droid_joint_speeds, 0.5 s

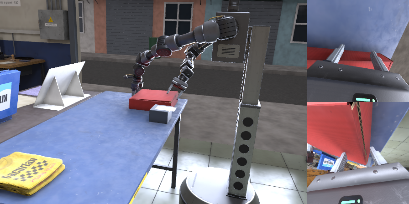R joints 57 33 -111 116 -6 -38 28, 390 -23 878, 30 63 -71, -90 -4 -42, 70. L joints 75 -12 -127 30 -39 18 -28, 669 -7 853, 20 -23 -95, 3 -97 24, 80. Torso joints 855. Base. Camera 11 1652 1331, 28 -92 -28, -95 -31 4

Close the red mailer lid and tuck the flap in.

[-0.02, 0.00, 0.00, -0.03, 0.02, 0.02, -0.03, 0.36, 0.00, 0.00, 0.00, 0.00, 0.00, 0.00, 0.00, 0.28, 0.000, 0.000, 0.000, 0.000]
